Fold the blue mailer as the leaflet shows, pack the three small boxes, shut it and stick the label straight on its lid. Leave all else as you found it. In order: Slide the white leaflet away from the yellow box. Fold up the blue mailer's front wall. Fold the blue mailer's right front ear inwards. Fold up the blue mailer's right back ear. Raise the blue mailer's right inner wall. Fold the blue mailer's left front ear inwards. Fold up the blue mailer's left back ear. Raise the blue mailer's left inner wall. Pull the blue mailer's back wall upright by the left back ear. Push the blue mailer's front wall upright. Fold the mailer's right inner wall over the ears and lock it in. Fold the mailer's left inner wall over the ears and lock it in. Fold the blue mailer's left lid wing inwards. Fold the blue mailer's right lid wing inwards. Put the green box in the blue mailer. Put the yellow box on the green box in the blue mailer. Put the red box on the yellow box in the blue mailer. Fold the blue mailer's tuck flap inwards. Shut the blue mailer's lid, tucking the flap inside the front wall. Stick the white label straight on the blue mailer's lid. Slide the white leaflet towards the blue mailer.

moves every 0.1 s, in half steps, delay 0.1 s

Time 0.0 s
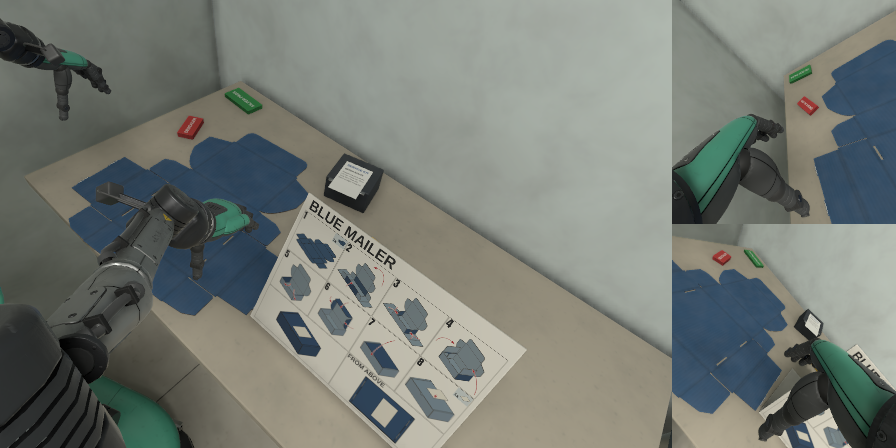C550 R467643349499600500536500593096t515488623i521606624m504606625r487607622l472604602e470549255 L380639437500600500464500407096t515512623i521394624m504394625r487393622l472396602e320644372

hold
R507486507500494500500 L479498504505504497500
R518464522500486500500e484476509 L445498510509512494500
R526444534500482500500e494492501 L415498516512516490500
R527438538500480500500e510518492 L407498519512518488500
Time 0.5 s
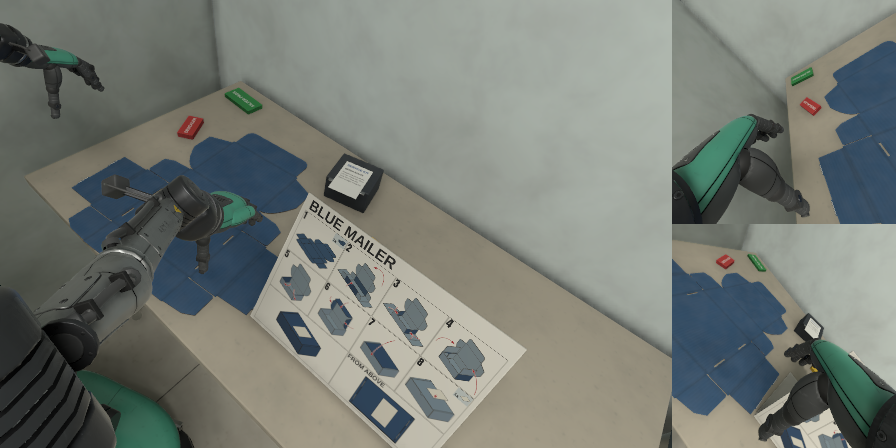C550 R469639352499600500530500595096t515488623i521606624m504606625r487607622l472604602e468547256 L374638438503600505459505409096t515512623i521394624m504394625r487393622l472396602e316645370

R521452529500484500500e516524491 L430498513510514490500
L468498506
R504494503
L502500500
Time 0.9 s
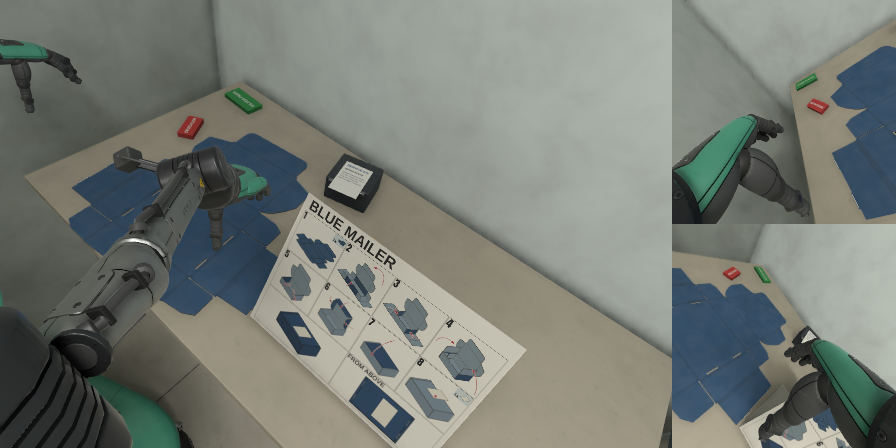C550 R472631356499600500522500598096t515488623i521606624m504606625r487607622l472604602e470550255 L363638441509599510453513413096t515512623i521394624m504394625r487393622l472396602e305648366

hold
hold
B499495499
B498487496
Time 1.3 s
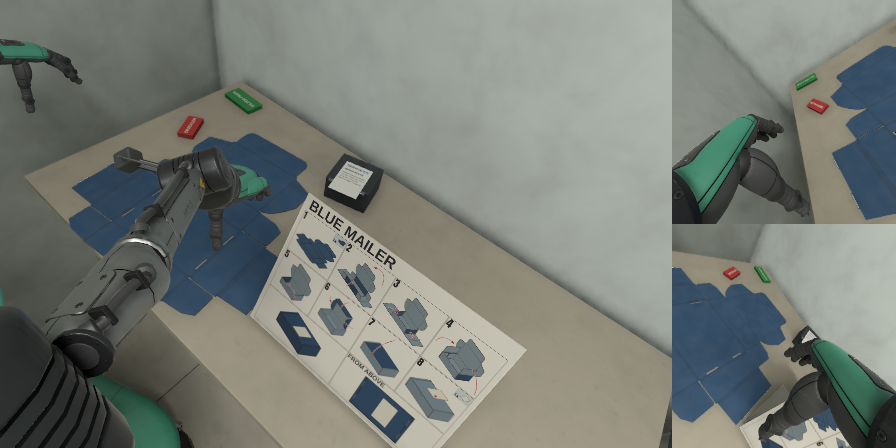C550 R472631356499600500522500598096t515488623i521606624m504606625r487607622l472604602e470550255 L363638441509599510453513413096t515512623i521394624m504394625r487393622l472396602e305648366

B496476494
L507496495502500500500 B495468491
B493460489
B492454487
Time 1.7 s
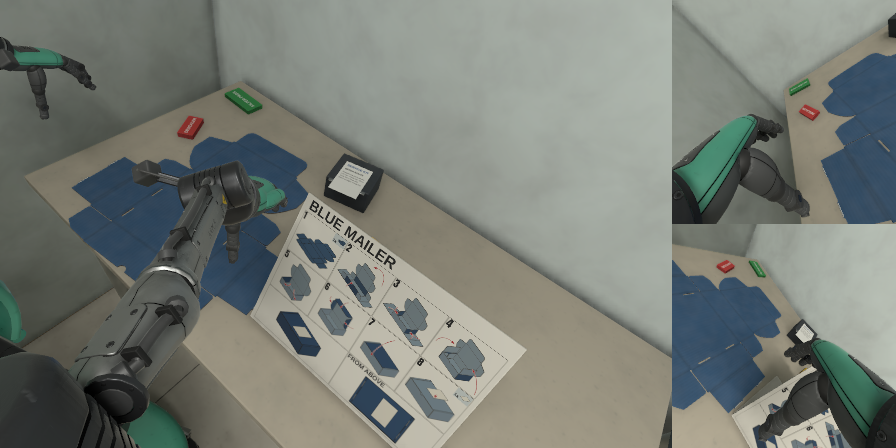C550 R485631348499600500524500597096t515488623i521606624m504606625r487607622l472604602e480550246 L377638434510599510451513414096t515512623i521394624m504394625r487393622l472396602e317649361

B491449487
B491447486
B491446485
B491446485
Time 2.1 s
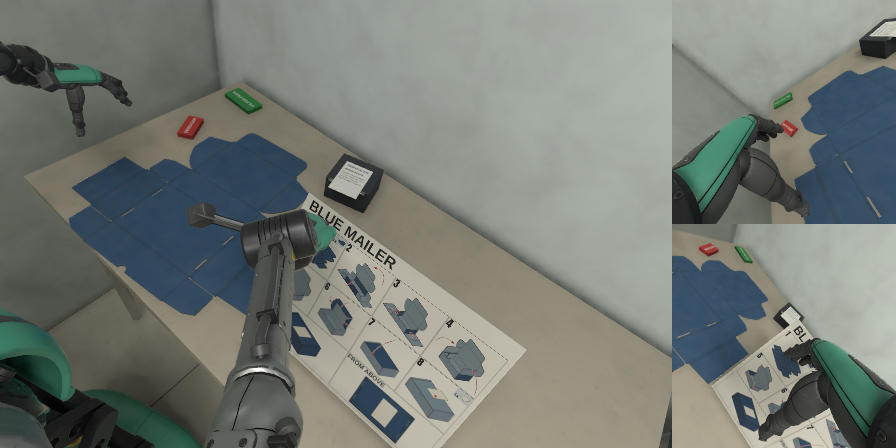C550 R502631334499600500528500596096t515488623i521606624m504606625r487607622l472604602e492550234 L397638424510599510448513416096t515512623i521394624m504394625r487393622l472396602e332649354

B491448486
B491452487
B492457488
B494464490
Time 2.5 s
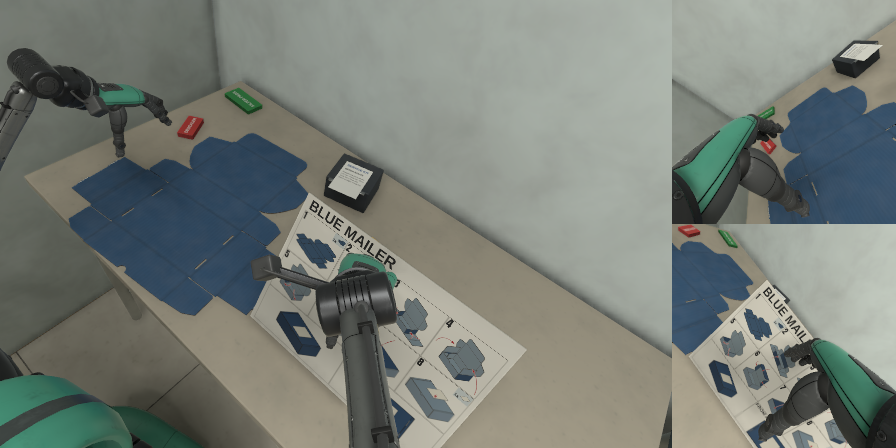C550 R522631317499600500531500595096t515488623i521606624m504606625r487607622l472604602e508550218 L421638411510599509445513418096t515512623i521394624m504394625r487393622l472396602e353649344

B496473492
B497482495
B499491498
hold
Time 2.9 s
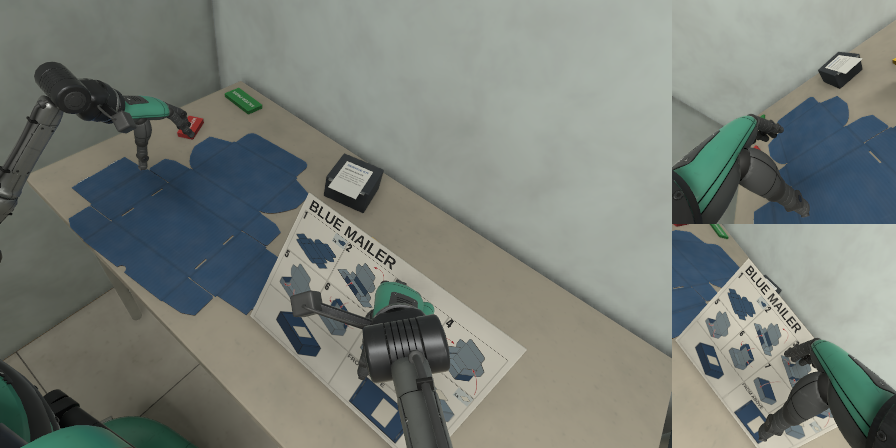C550 R532631309499600500533500594096t515488623i521606624m504606625r487607622l472604602e516550208 L432638405510599509443513419096t515512623i521394624m504394625r487393622l472396602e365649338

hold
hold
hold
hold
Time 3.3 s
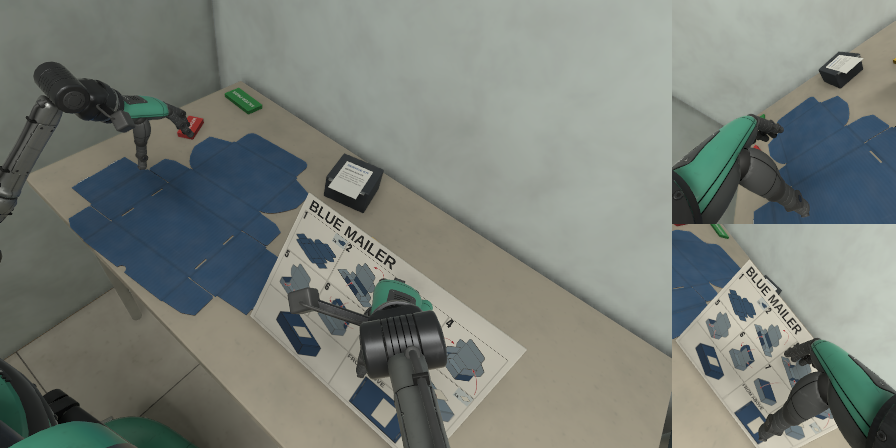C550 R531631309499600500533500594096t515488623i521606624m504606625r487607622l472604602e517550208 L431638405510599509443513419096t515512623i521394624m504394625r487393622l472396602e365649338

hold
hold
hold
R520480532491506504500t500504501i500496501m500496500r500496500l500497502
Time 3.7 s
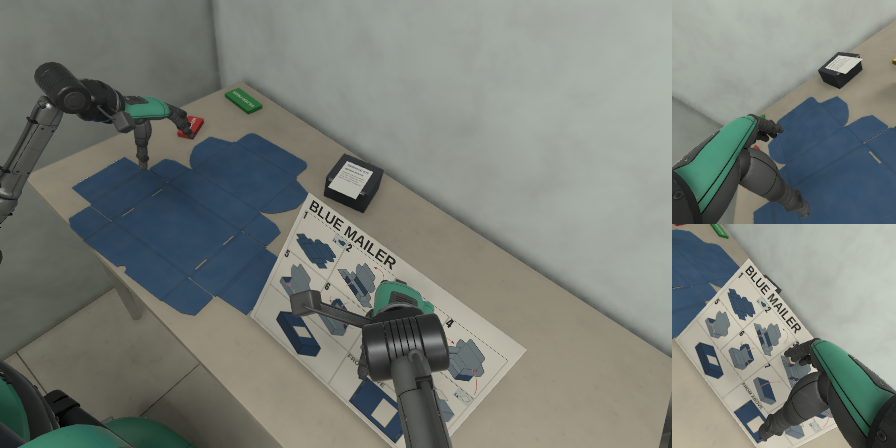C550 R531631309499600500533500594096t515488623i521606624m504606625r487607622l472604602e517550208 L432638405510599509443513419096t515512623i521394624m504394625r487393622l472396602e365649338

R543460561482510511500t500510501i500490501m500490500r500490500l500493504e546516566
R556448580477512516500t500511501i500488501m500488500r500488500l500491504e547506595
R553448582479512516500t500513500i500488500m500488500r500488500l501491504e528488609
R549446583479514514500t500512500i500489500m500488500r500488500l501492503
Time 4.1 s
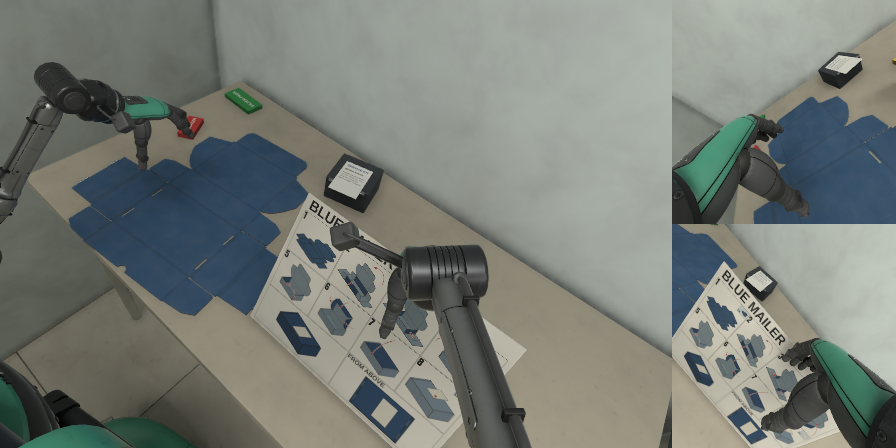C550 R539623320491599488539515591080t515499624i521594626m504595625r488595622l472596607e523551219 L432638405510599509443513419096t515512623i521394624m504394625r487393622l472396602e365649338

R546448580479514514500t500512500i500489500m500488500r500488500l500491502
R540456577479512514500t500513500i500489500m500488500r500488500l500488501
R533470572481510513500t500501500i500498500m500496500r500495500l500493500e501514612
R510498555484510511500t500508499i500496499m500498499r500495500l500494500e506528587
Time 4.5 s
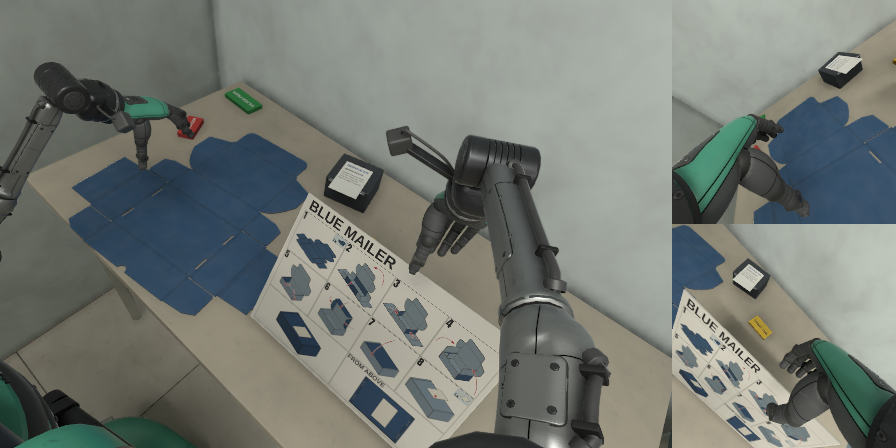C550 R548613337479594472544535583050t515514625i521579626m504580625r488579622l473581609e525549249 L432638405510599509443513419096t515512623i521394624m504394625r487393622l472396602e365648338

R491522537486510509500t499500500i500497500m500498500r500498500l500498500e507530558
R486522518t500504500i500495500m500495500r500496500l500496500e504518529
R493508505t500503500
Rt501509499i500496500m500499500
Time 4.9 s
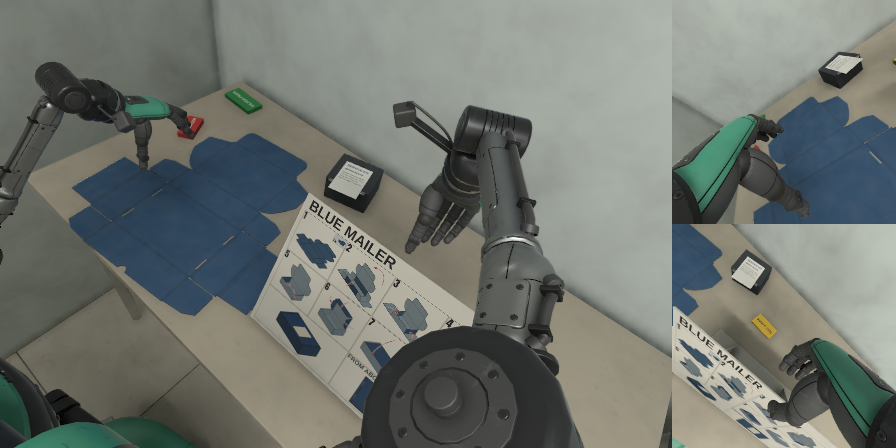C550 R547616342473591467546542578044t515517624i521576625m504577625r488576622l472578609e526553257 L432638405510599509443513419096t515512623i521394624m504394625r487393622l472396602e365649338

Rt502521496i500489498m500496499
Rt500502500i500498500m500499500
Rt499493501i500503500
R498504500i500506501
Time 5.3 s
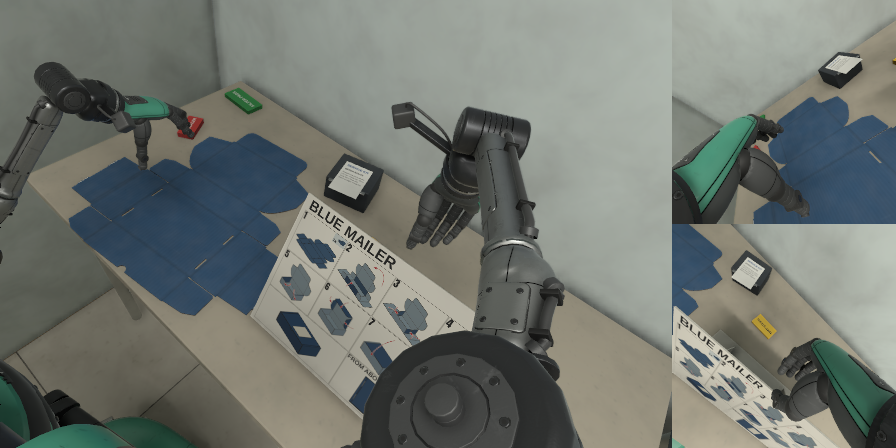C550 R546616342473591468546541578029t516528623i521570625m504574625r488575622l472577609e526553257 L432638405510599509443513419096t515512623i521394624m504394625r487393622l472396602e365649338

R495518493e510510492
R491536486e517520485
R489548484e518520481
R489550484
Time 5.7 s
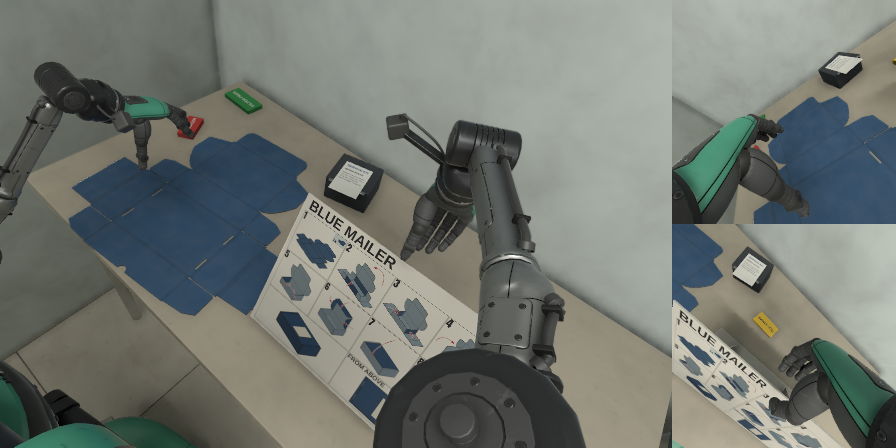C550 R545622340473591468546542578039t515520624i521574625m504574625r488575622l472577609e528556254 L432638405510599509443513419096t515512623i521394624m504394625r487393622l472396602e365649338

R489548486500500500500
R487548485
R492530490
R497510495
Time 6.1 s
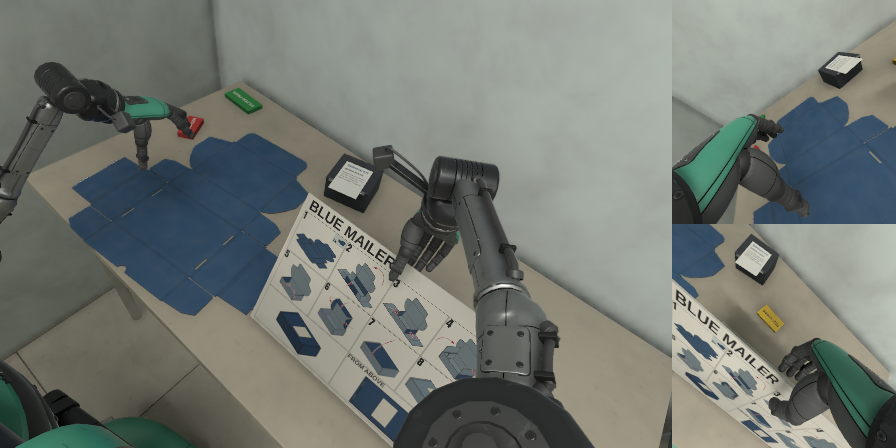C550 R543631337473591467546542578039t515520624i521574625m504574625r488575622l472577609e530558253 L432638405510599509443513419096t515512623i521394624m504394625r487393622l472396602e365648338

hold
hold
hold
Rt500505500i500495500m500495500r500495500l500495500
hold
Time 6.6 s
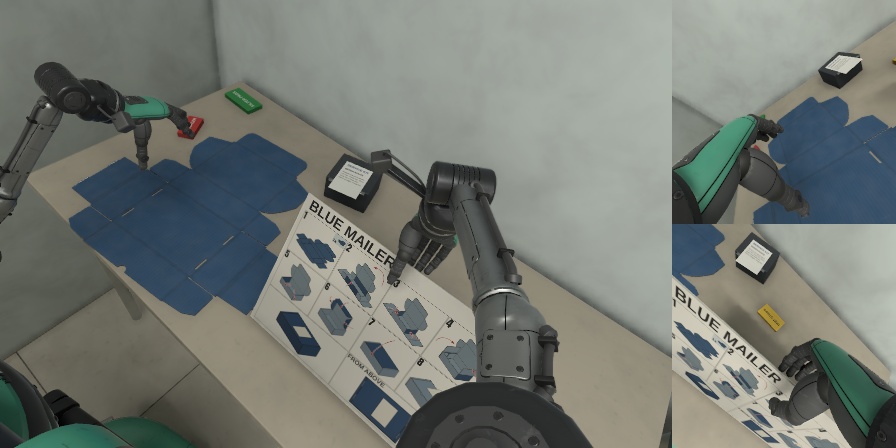C550 R543631337473591468546542578039t515520624i521574625m504574625r488575622l472576609e530558252 L432638405510599509443513419096t515512623i521394624m504394625r487393622l472396602e365648338

Rt500505500i500495500m500495500r500495500l500495500
Rt500504500i500494500m500495500r500495500l500495500
Ri500495500m500495500r500495500l500495500
Rt500503500i500494500m500495500r500495500l500495500
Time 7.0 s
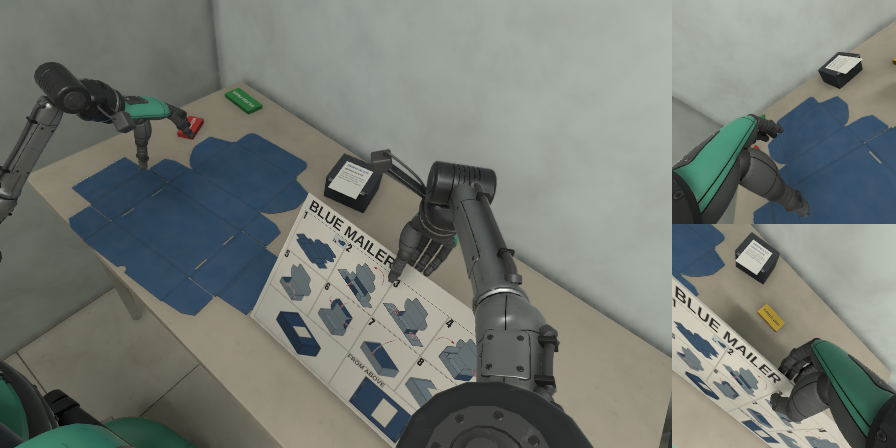C550 R543631337473591468546542578024t515527624i521565626m504566625r488567622l472568609e530558252 L432638405510599509443513419096t515512623i521394624m504394625r487393622l472396602e365648338

Rt500503500i500494500m500495500r500495500l500495500
Rt500504500i500494500m500495500r500495500l500495500
Rt500504500i500494500m500495500r500495500l500495500
Rt500504500i500494500m500495500r500494500l500495500
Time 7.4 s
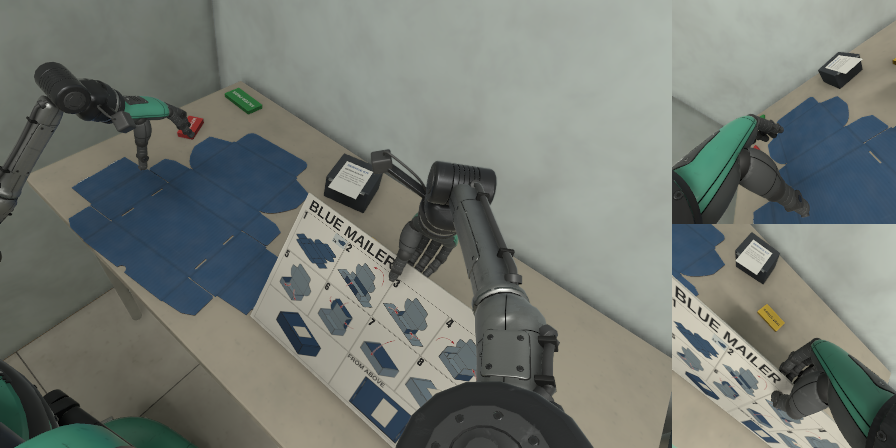C550 R543631337473591467546542578013t515531624i521558626m504560625r488560622l472562609e530558252 L432638405510599509443513419096t515512623i521394624m504394625r487393622l472396602e365648338

Rt500504500i500494500m500495500r500494500l500495500
Rt500504500i500494499m500495500r500494500l500495500
Rt500504500m500495500r500494500l501495500
Rt500504500i500499500m500495500l501496500
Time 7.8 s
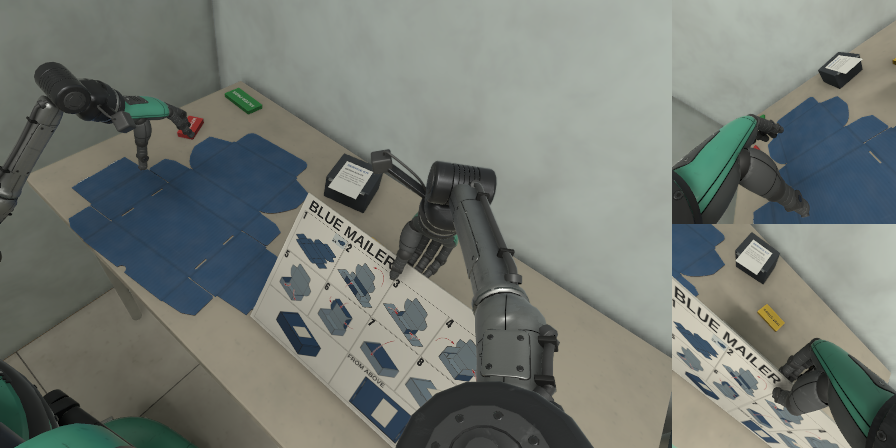C550 R543631337473591468546542578004t515535624i521552626m504554625r488554622l472556609e530558252 L432638405510599509443513419096t515512623i521394624m504394625r487393622l472396602e365648338

Rt500501500i500499500m500500499r500496500l500496500
Rt500506498i499494498m500500499r500496500l500495500
Rt501512495i499491496m500499498
Rt502516494i499489495m500497498
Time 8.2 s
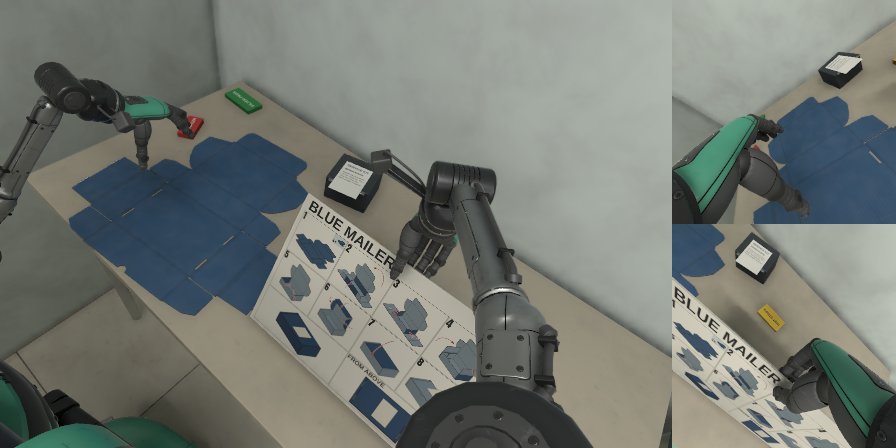C550 R543631337473591467546542578000t515537624i521552626m504552624r487549622l472550609e530558252 L432638405510599509443513419096t515512623i521394624m504394625r487393622l472396602e365648338

Rm500497499r501497498
Rt501514495i499489496r501496498
hold
Rr500497499
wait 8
R500490500
R500482500
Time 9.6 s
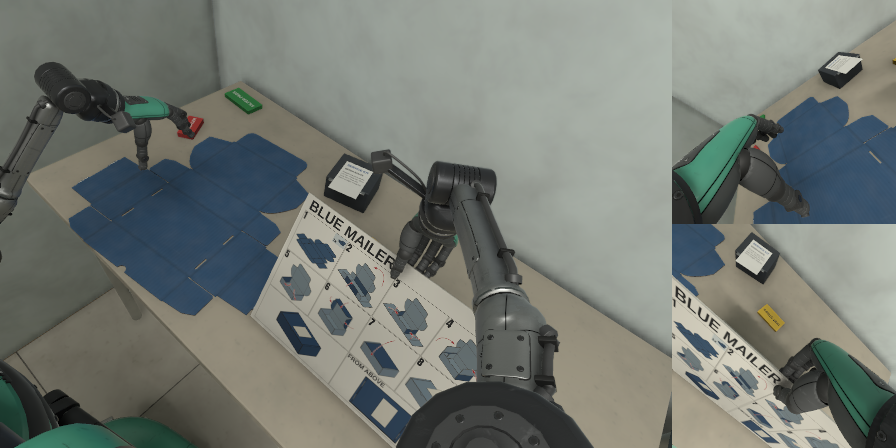C550 R543631337473591467546542578000t515538624i520552626m504551624r487548622l472549609e530558252 L432638405510599509443513419096t515512623i521394624m504394625r487393622l472396602e365648338

R505478495
R512482488
R527484477
R541488467
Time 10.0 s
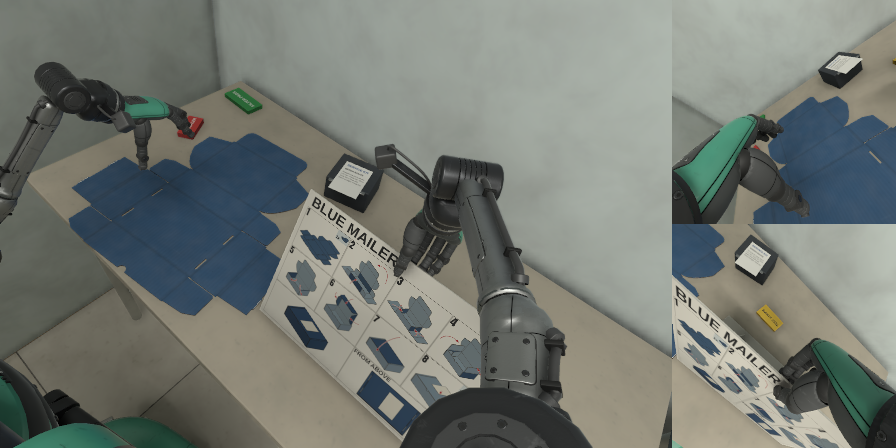C550 R544628336473591468546542578000t515538624i520552626m504550624r487547622l472549609e530558250 L432638405510599509443513419096t515512623i521394624m504394625r487393622l472396602e365648338

R554494455
R563498449
R566498446
R566498444498500500500
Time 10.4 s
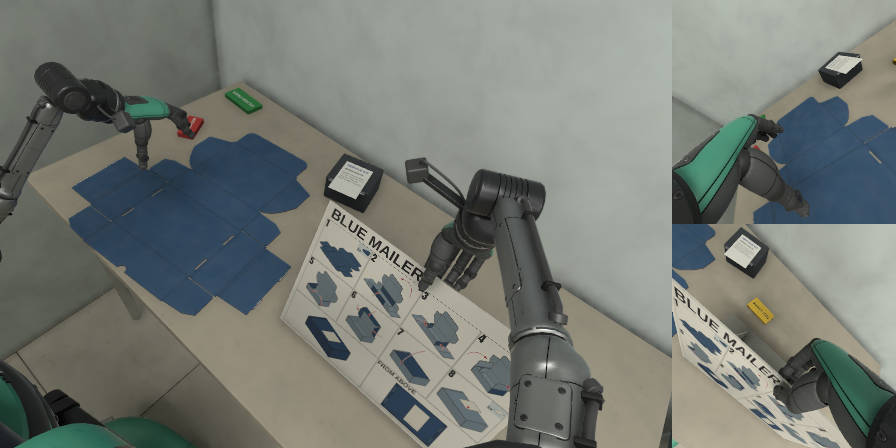C550 R554627328473591468546541578000t515538624i520552626m504550624r487547622l472549609e532560244 L432638405510599509443513419096t515512623i521394624m504394625r487393622l472396602e365648338

R566498444
R566498444
R566498446
R566498446
